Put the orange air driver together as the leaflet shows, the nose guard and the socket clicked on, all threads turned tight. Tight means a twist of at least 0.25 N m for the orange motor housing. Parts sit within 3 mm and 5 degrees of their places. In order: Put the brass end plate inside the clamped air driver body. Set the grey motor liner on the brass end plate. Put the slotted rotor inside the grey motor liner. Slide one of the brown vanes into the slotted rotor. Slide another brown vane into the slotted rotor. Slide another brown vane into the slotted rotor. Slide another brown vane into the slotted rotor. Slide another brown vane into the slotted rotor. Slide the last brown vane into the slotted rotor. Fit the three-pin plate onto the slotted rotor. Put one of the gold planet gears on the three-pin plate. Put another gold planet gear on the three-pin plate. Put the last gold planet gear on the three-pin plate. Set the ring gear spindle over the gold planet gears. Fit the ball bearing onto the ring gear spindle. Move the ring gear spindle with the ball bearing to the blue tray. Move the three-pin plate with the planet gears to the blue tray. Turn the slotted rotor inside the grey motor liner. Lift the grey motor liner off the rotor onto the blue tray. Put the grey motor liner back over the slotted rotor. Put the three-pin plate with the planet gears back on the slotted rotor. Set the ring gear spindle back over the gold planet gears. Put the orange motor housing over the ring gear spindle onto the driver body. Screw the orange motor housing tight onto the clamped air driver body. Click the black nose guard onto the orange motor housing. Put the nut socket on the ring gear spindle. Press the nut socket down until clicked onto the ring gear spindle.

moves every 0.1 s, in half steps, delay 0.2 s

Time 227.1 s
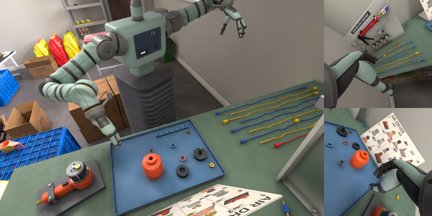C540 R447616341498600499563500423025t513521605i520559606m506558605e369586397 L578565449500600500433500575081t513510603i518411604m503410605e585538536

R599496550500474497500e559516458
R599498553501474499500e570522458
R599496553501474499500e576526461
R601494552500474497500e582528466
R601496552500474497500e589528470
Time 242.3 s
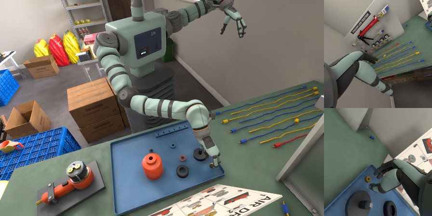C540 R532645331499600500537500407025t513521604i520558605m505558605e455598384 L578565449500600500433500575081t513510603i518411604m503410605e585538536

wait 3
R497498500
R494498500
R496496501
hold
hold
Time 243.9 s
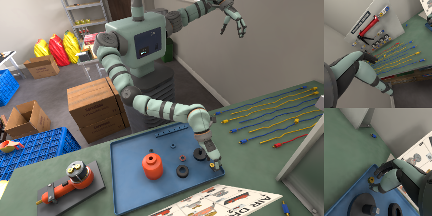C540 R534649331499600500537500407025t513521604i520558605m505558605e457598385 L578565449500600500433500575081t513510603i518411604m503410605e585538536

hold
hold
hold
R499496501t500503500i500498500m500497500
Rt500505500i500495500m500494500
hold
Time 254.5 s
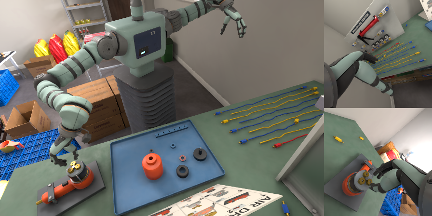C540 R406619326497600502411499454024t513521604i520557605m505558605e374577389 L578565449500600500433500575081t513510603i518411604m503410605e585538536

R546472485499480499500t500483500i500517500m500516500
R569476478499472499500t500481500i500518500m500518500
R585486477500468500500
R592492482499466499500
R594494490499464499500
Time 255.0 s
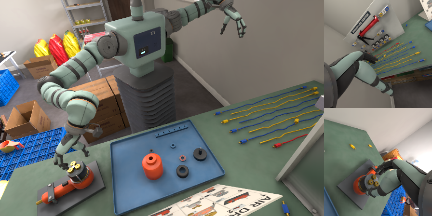C540 R418614321497600501421499439061t513503605i520576606m505576605e380578385 L578565449500600500433500575081t513510603i518411604m503410605e585538536

R595494498499464499500e555536480
R595496506499464499500
R594496512499464499500
R593496519500464497500
R591498523500464497500
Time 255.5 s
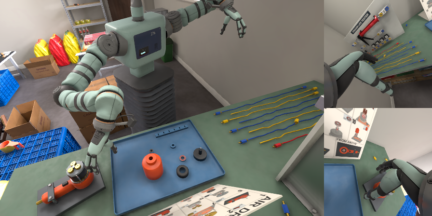C540 R444614320497600500446499416070t513498604i520580605m505580605e394586378 L578565449500600500433500575081t513510603i518411604m503410605e585538536

R589496527500464497500
R589496530499464499500
R589496533499464499500
R589496536500464497500
R587498537501466499500
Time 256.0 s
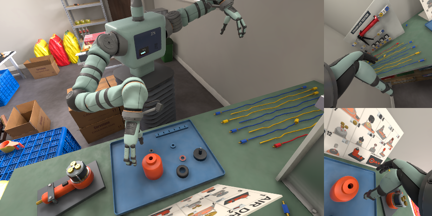C540 R470614326498600499477499403070t513498604i520580605m505580605e407591376 L578565449500600500433500575081t513510603i518411604m503410605e585538536

R586498538501466499500
R585496537500464497500
R586496535500464497500
R588498534500464497500
R588502531501464499500
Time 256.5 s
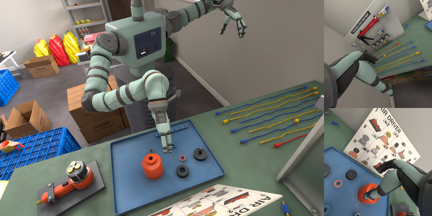C540 R494614336499600499511499401070t513498604i520580605m505580605e421593375 L578565449500600500433500575081t513510603i518411604m503410605e585538536

R585514528500466500500
R582534525500466497500
R567554517500470497500
R541572509500476497500
R518572505500484497500
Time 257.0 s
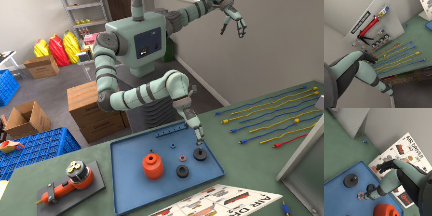C540 R518620343499600500543500410070t513498604i520580605m505580605e436595376 L579565449500600500433500575081t513510603i518411604m503410605e585538536

R504560502500492497500
R497538500
R496516501500500500500
hold
hold
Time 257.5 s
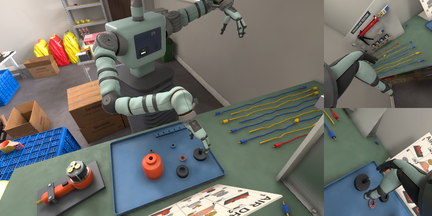C540 R523635344500600500552500415070t513498604i520580605m505580605e438601380 L578565449500600500433500575081t513510603i518411604m503410605e585538536

R497496500
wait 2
R497498500
R496498498
R497496500
hold
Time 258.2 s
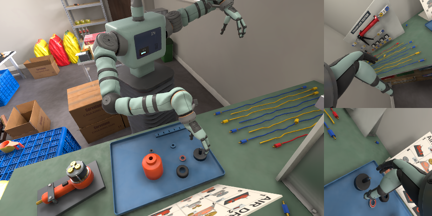C540 R522636344500600500552500415070t513498604i520580605m505580605e438601380 L578565449500600500433500575081t513510603i518411604m503410605e585538536

hold
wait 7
R507508502500498500500
R517522501500496500500
R511534501
R503540500
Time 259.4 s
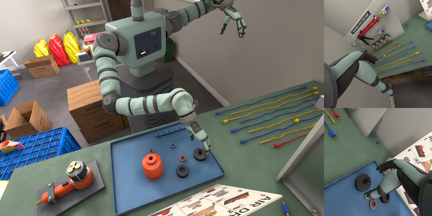C540 R524637344500600500553500415070t513498604i520580605m505580605e438601380 L578565449500600500433500575081t513510603i518411604m503410605e585538536

R499542501
R496540501
R496530501
R499518501
R499508501
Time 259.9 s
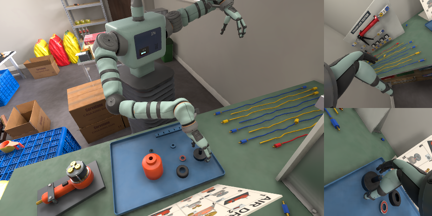C540 R525649344500600500554500416070t513498604i520580605m505580605e440605383 L578565449500600500433500575081t513510603i518411604m503410605e585538536

hold
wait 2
Rt500505500i500495500m500495500
hold
Rt500505500m500495500
Rt500505500i500495500m500495500
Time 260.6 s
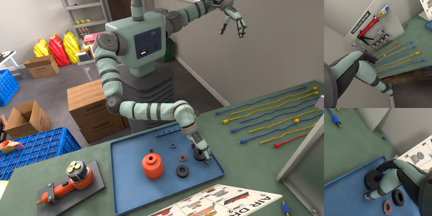C540 R525651344500600500554500416069t513498605i520579605m505580605e440606383 L578565449500600500433500575081t513510603i518411604m503410605e585538536

Rt500505500i500495500m500495500
Rt500505500i500495500m500495500
Rt500505500i500495500m500495500
Rt499500500i500499500m501495500
Rt500504500i499498500m500498500
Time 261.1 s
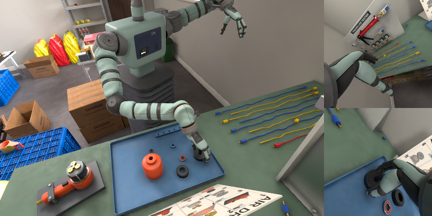C540 R525651344500600500554500416053t513506605i520571605m505571605e440606383 L578565449500600500433500575081t513510603i518411604m503410605e585538536

Rt500513499i499495500m500495499
Rt501523497i499490499m500492498
Rt501523497i499490499m500491498
Rt502524497i499488499m500488498
hold
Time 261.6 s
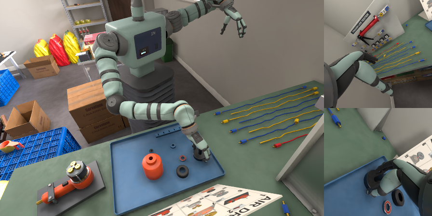C540 R525651344500600500554500416049t513508604i520570605m505570605e440606383 L578565449500600500433500575081t513510603i518411604m503410605e585538536

hold
R499470501t502523496i499487499
R499442501
R499418501
R496402501e502464479
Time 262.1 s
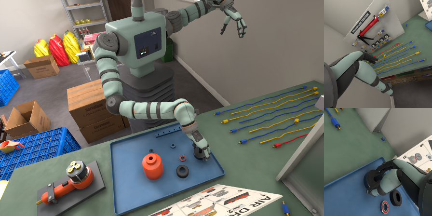C540 R525647344500600500554500416048t513509605i520570605m505569605e440605383 L579565449500600500433500575081t513510603i518411604m503410605e585538536

R489392499500502500500e498458474
R476394497
R451408493500502500500
R424426488
R405452484500502500500
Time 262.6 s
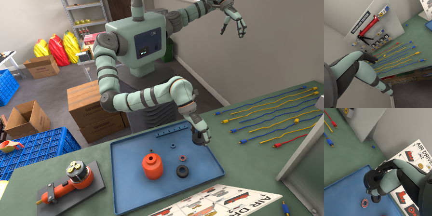C540 R521621343500600500553500415048t513509605i520570606m505569605e438596377 L579565449500600500433500575081t513510603i518411604m503410605e585538536

R395476482
R389490482501504501500
R389494482
R390496483
R390498483501502501500
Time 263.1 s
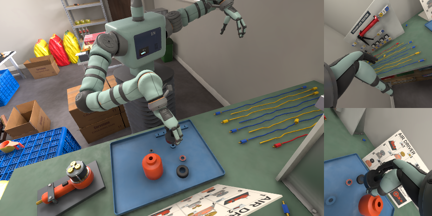C540 R495613338500600500551499414048t513509605i520570606m505569605e416592375 L578565449500600500433500575081t513510603i518411604m503410605e585538536

R392498482500504500500
R392496482
R390496483501502501500e419478538
R390496483500504503500e427482542
R393498483e433484545
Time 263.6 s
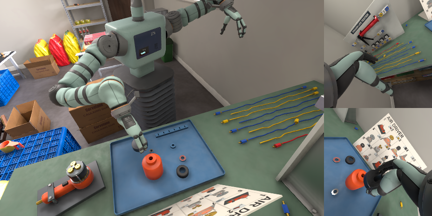C540 R465613333501600500549499413048t513509605i520570606m505569605e389586381 L578565449500600500433500575081t513510603i518411604m503410605e585538536

R393498483e440488547
R393496483500504500500e448496547
R393496483e457502545
R392498482e465510542
R393502483500504503500
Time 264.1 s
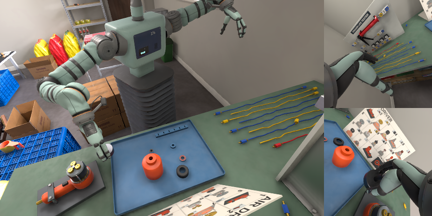C540 R435613328501600500547499412048t513509605i520570606m505569605e370583395 L578565449500600500433500575081t513510603i518411604m503410605e585538536

R400508485
R413516487
R441526491500502500500
R473530497
R491520502
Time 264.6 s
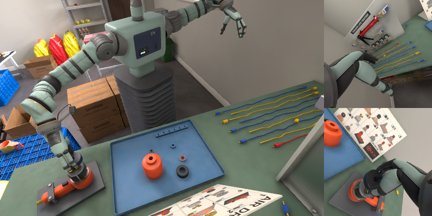C540 R409616323500600500546500411048t513509605i520570606m505569605e362586405 L578565449500600500433500575081t513510603i518411604m503410605e585538536

R500504503
hold
hold
hold
hold
hold
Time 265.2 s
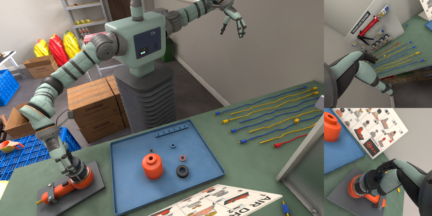C540 R407620323500600500545500411048t513509605i520570606m505569605e362589407 L578565449500600500433500575081t513510603i518411604m503410605e585538536

R501494504
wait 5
R501496501500496500500
R501496501500490500500
R500496503500486500500t500523496
R500496503500484500500
R501496501500488500500
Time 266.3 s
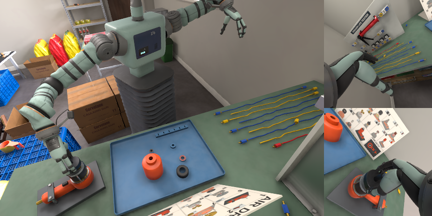C540 R408620323500600500548500412048t513509605i520570606m505569605e363589407 L578565449500600500433500575081t513510603i518411604m503410605e585538536

R501496501500494500500
R500496503
R500498503
R500500503
R500500503
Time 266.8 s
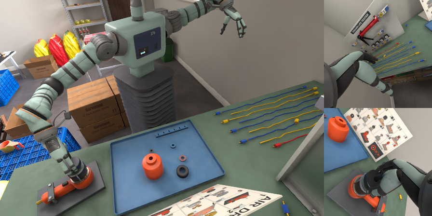C540 R408621322500600500556500417048t512509605i520570606m505569605e363590406 L578565448500600500433500575081t513510603i518411604m503410605e585538536

R500500503
R500504503
R500504503
R500504503
R500502503
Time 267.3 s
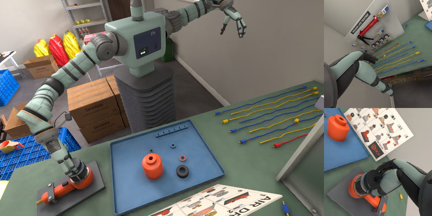C540 R408622322500600500556500417048t512509605i520570606m505569605e363591406 L578565448500600500433500575081t513510603i518411604m503410605e585538536

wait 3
Rt501512499i499494500m500494499
Rt499500500i500499500m500499500
R500494503t500499500i500501500m500501500
Rt500499500i500502500m500502500
Rt500499500i500503500m500502500
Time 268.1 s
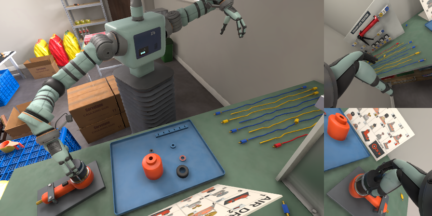C540 R408624322500600500556500417051t512507605i520570606m505570605e364591406 L578565448500600500433500575081t513510603i518411604m503410605e585538536

Rt500498500i500503500m500503500
Rt500492500i500507500m500507500
Rt500493500
Rt500496500
hold
R500486503
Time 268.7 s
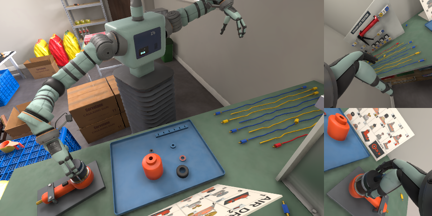C540 R408623322500600500556500417064t512500605i521578606m505577606e364591406 L578565449500600500433500575081t513510603i518411604m503410605e585538536

R500468503
R500454503
R500444503
R500444503e499476487
R500448503
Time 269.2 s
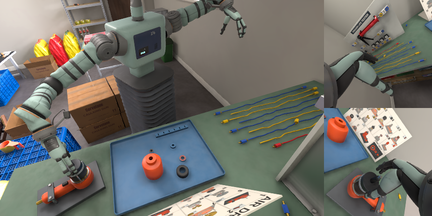C540 R407618322500600500556500417066t512500605i521579606m505578605e363588405 L578565449500600500433500575081t513510603i518411604m503410605e585538536

R500462503
R500482503
hold
hold
R517484506500498500500t501502500i499499500m500497500
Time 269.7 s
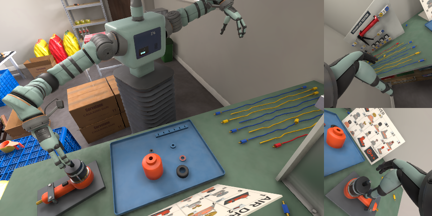C540 R408608322500600500556500417066t512500605i520579606m505578605e362583404 L578565449500600500433500575081t513510603i518411604m503410605e585538536

R538470509500494500500t501507500i499493500m500492500
R563472513500490500500t500511500i500490500m500488500
R584480518500488500500t500511500i500490500m500489500
R595488522500486500500t500509500i500491500m500495500
R600494520499484499500t500503500i500496500m500497500
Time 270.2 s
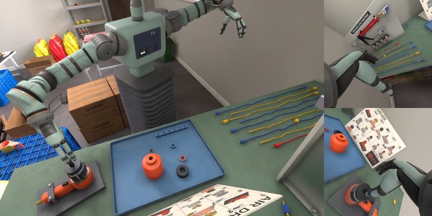C540 R416604324500600500559500419055t513505605i520573606m505572606e363579401 L578565449500600500433500575081t513510603i518411604m503410605e585538536

R601496519499484499500t500499500i500500499e535488461
R602496521501484499500t500504499i500498499m500496499e543492455
R601496522500484497500t500501500i500499500m500499500
R601496522499484499500t500505499i500497500m500497499
R602494521499484499500t500500501i500499500m500501500
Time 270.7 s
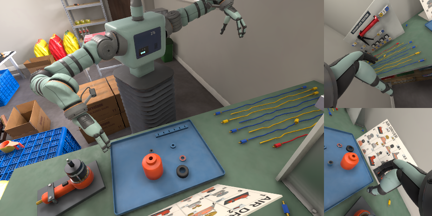C540 R443603329499600501570501429041t513512605i520566605m505565605e371574391 L578565449500600500433500575081t513510603i518411604m503410605e585538536

R604496522500486497500t500499500
R604496522500486497500t500499500i500501500e580534457
R602496521499484499500
R602498521499484499500
R602502521500484497500
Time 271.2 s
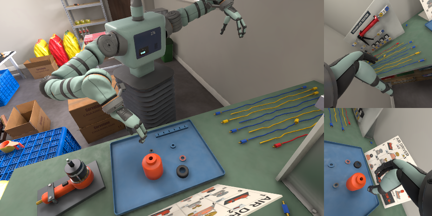C540 R471603334499600500579501439038t513514605i520564605m505564605e388577379 L578565449500600500433500575081t513510603i518411604m503410605e585538536

R597518520499484499500
R585538520499486499500
R564564515499488499500
R543584509499490499500
R521596505500492500500
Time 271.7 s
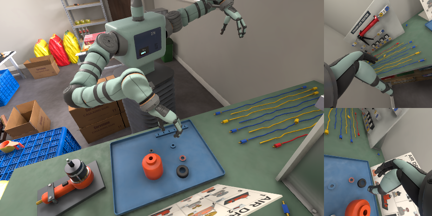C540 R498608339500600500587500451038t513514604i520565605m505564605e411585373 L578565449500600500433500575081t513510603i518411604m503410605e585538536

R504600502500492500500
R499594501499494499500
R499586501499494499500e507548526
R499568501
R499548501
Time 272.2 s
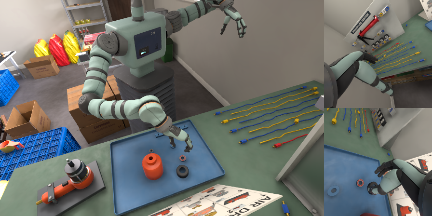C540 R504633340499600500591501458038t513514604i520565605m505564605e416598378 L578565449500600500433500575081t513510603i518411604m503410605e585538536

R497524503
hold
hold
R499496501
hold
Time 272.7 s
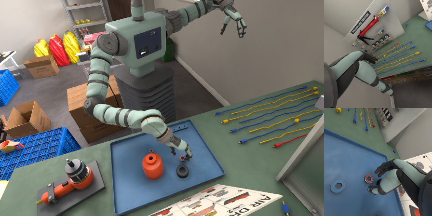C540 R504645340500600500592500460038t513514604i520565605m505564605e417604381 L578565449500600500433500575081t513510603i518411604m503410605e585538536

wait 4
R508508506
R517518509
R511518506
R503516503
R500514503
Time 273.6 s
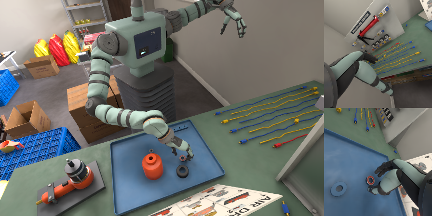C540 R506648341500600500592500460038t513514604i520565605m505564605e419605382 L578565449500600500433500575081t513510603i518411604m503410605e585538536

R499510501
hold
hold
hold
hold
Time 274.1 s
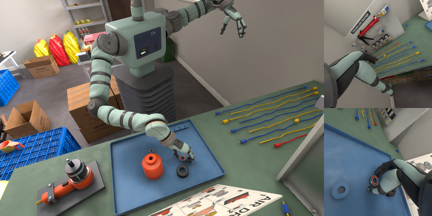C540 R506651341500600500592500460038t513514604i520565605m505564605e419607383 L578565449500600500433500575081t513510603i518411604m503410605e585538536

R499498501
R497498500
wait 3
Rt500505500i500495500m500495500
hold
hold
Rt500504500i500495500m500495500
Rt500504500i500496500m500495500
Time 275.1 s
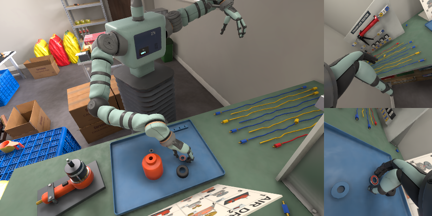C540 R506651341500600500592500460032t513517604i520561605m505561605e419607383 L578565449500600500433500575081t513510603i518411604m503410605e585538536

Ri500496500
Rt500504500i500495500m500495500
Rt500499500m501500500
Rt500502500i500499500m500499500
Rt500507498i500499499m500498499
